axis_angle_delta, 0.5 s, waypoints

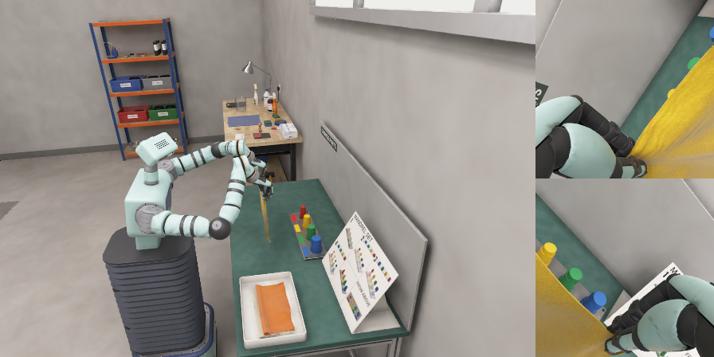R 569 -132 329, 0 -1 -100, 100 0 0, 0, tips 12 35 106, 19 41 105, 3 42 106. L 569 86 328, 1 20 -98, -100 0 -1, 0, tips 13 -33 105, 18 -42 105, 3 -41 106. Base. Camera 450 -1528 1131, 9 89 -45, 99 -12 -4

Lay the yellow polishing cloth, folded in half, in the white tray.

right position: 0.1 -0.1 -0.1; rotation: 0.73 0.66 -0.16 0.1; gripper: 0.0; thumb: 0.2 1.6 -0.5; index: -0.2 -0.9 -0.4; middle: 0.1 -0.5 -0.3
left position: 0.1 -0.1 -0.1; rotation: -0.60 0.78 0.18 0.1; thumb: 0.0 -1.2 -0.4; index: -0.1 0.8 -0.3; middle: 0.0 0.4 -0.2
base: -0.1 -16.0 0.1
